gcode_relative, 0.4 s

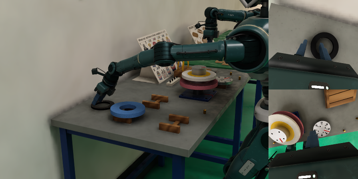R 353 -307 212, 1 1 -100, -2 -100 -1, 0. L 728 270 47, 56 1 -83, 0 -100 -1, 41. Base. Camera -205 1557 620, 47 -83 -31, -88 -48 -3

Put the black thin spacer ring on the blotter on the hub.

T1 G91 G1 X0.4 Y-0.4 Z0.4 A-0.4 B0.1 C0.0 S0.0
T2 G91 G1 X1.8 Y1.7 Z-8.0 A0.1 B-0.2 C0.0 S41.1
